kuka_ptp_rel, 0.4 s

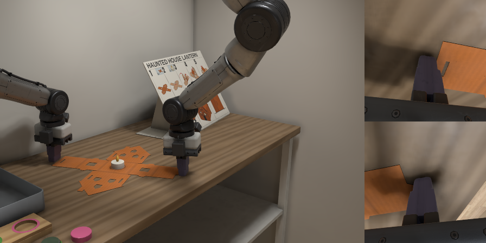R joints -29 37 -26 92 18 -53 66, 120 -351 15, -3 -4 -100, -59 -81 5, 0. L joints 18 -4 -59 52 12 -66 17, 357 -26 15, 3 4 -100, -59 -81 -5, 0. Torso joints 723. Base. Camera -804 26 455, 89 -36 -29, -37 -93 0

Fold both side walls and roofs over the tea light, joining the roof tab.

R: PTP_REL {A1 0.58, A2 -0.52, A3 -0.21, A4 -0.50, A5 -0.18, A6 -0.17, A7 -0.12}
R: GRIP(0.2)
L: PTP_REL {A1 0.03, A2 -0.55, A3 -0.08, A4 -0.95, A5 -0.24, A6 0.49, A7 0.16}
L: GRIP(0.5)
